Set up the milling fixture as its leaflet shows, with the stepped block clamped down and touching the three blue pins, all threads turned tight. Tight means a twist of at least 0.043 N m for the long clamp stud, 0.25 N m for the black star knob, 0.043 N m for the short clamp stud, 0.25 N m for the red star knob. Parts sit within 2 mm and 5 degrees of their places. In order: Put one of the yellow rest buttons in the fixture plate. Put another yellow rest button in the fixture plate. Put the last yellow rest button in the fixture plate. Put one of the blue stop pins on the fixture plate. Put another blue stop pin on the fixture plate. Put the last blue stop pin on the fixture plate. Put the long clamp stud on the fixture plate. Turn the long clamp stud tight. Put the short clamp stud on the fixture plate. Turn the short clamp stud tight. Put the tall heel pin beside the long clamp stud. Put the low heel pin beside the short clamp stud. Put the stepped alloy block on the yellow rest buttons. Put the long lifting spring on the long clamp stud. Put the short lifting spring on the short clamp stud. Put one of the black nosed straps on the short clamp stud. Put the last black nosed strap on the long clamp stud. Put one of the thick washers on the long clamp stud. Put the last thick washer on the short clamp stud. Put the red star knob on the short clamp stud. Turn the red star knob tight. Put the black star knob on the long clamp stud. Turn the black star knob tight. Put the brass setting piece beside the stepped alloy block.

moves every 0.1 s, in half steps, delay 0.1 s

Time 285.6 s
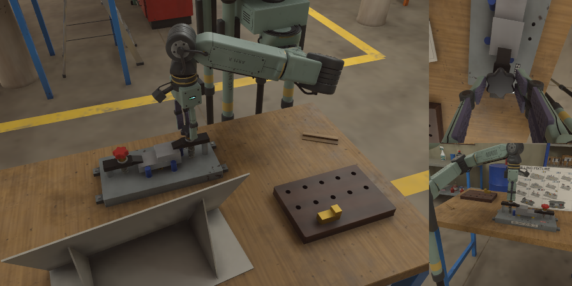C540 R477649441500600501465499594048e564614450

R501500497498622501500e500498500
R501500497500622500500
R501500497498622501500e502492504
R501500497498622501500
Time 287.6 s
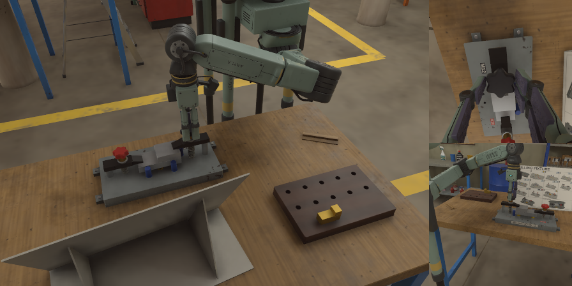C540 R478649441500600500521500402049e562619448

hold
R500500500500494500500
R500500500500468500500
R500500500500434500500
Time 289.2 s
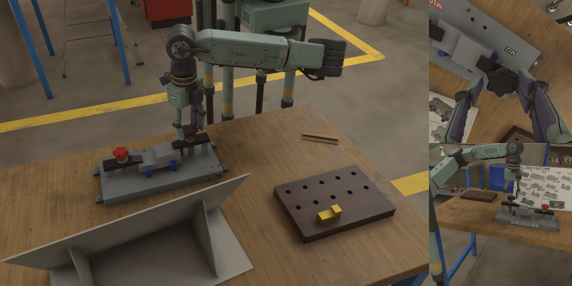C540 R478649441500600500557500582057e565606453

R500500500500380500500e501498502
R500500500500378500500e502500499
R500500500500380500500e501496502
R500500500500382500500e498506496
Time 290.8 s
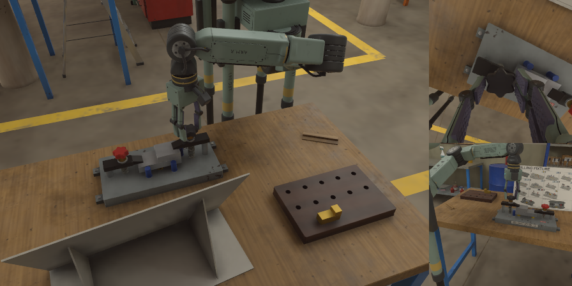C540 R478649441500600500426500433049e566603455

hold
R500500500500506500500
R500500500500534500500e498518490
R500500500500566500500
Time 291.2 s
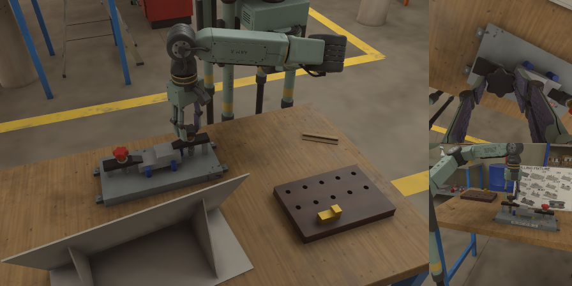C540 R478649441500600500425500433048e566603455

R499500498500594500500
R500500500500612500500
R500500500500618500500
R502500499500622500500
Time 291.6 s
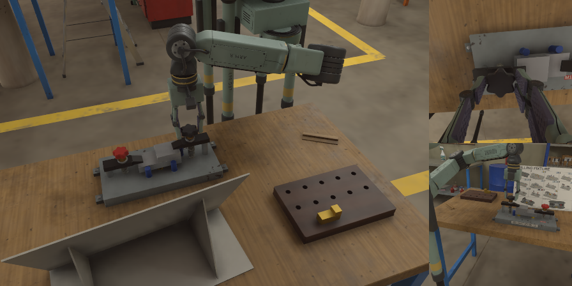C540 R478649441500600500401500487048e565610451

R502500499500618500500e495516494
R502500499499620498500
R502500499499622498500e498498501
R501500497500620500500e500498500
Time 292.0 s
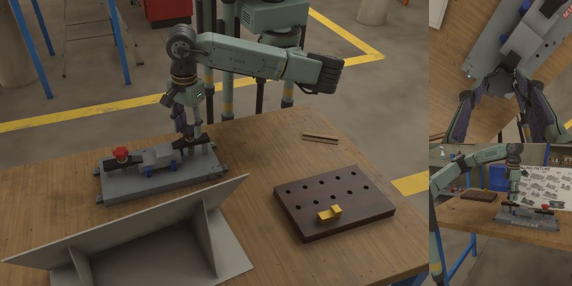C540 R477649441500600500426500567048e564615449

R501500497500620500500e502488504
R501500497499618498500e498496501
R501500497500622500500e501498502
R501500497500620500500e503500501
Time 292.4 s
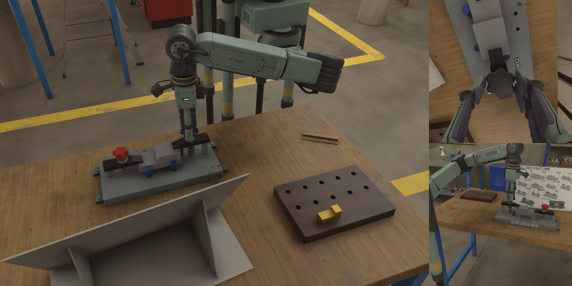C540 R477649441500600500502500600048e564614450

R501500497498622501500
R501500497500622500500e503498501
R501500497500620500500
R501500497498620501500e503492503
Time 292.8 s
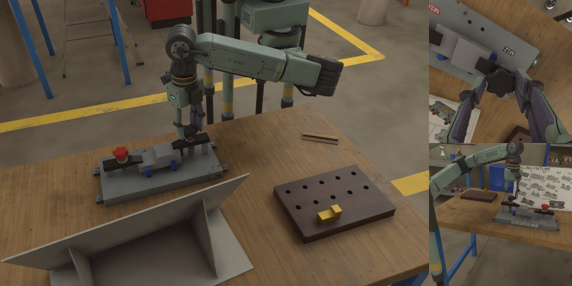C540 R477649441500600501577500564048e563615449

R501500497500622500500e500500500
R501500497500622500500e503494503
R501500497498622501500e500500500
R501500497500618500500e500500500
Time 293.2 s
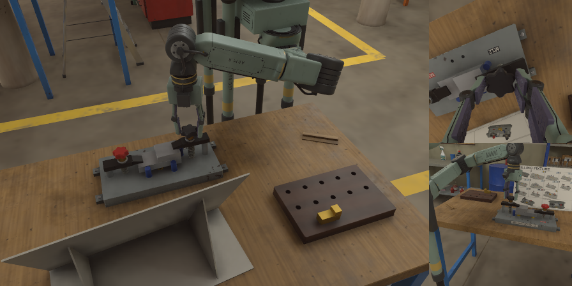C540 R478649441500600500599500483048e563614449

R499500498500622500500e500500500
R499500498500618500500
R499500498500600500500
R499500498500574500500
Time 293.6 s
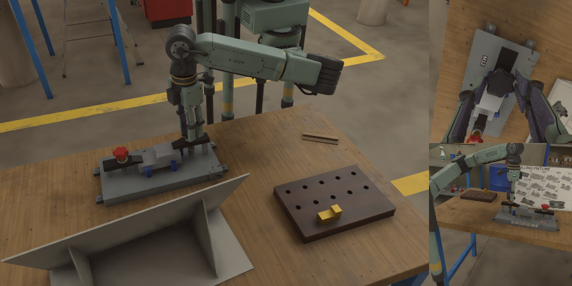C540 R478649441500600500553500415048e563615449

R499500498501544502500
hold
R499500498
hold
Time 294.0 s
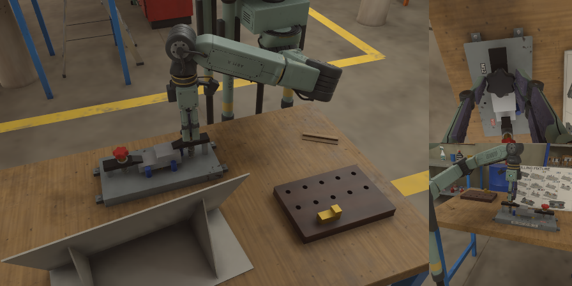C540 R478649441500600500520500402048e562618448

R499500498500498500510
R499500498500498500509
hold
hold
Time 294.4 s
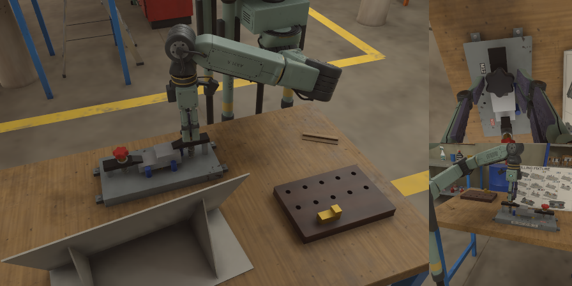C540 R478649441501600500521500402056e562618448

R500500500501494502500
R500500500500468500500
R500500500500434500500e509474509
R500498500500404500500
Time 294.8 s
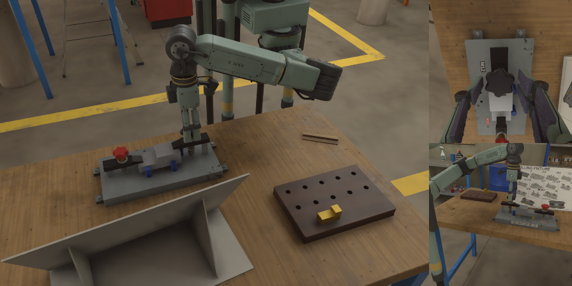C540 R478649441500600500534500406057e563618448

R500498500500388500500
R500500500500382500500
R500500500500382500500
R500500500500382500500
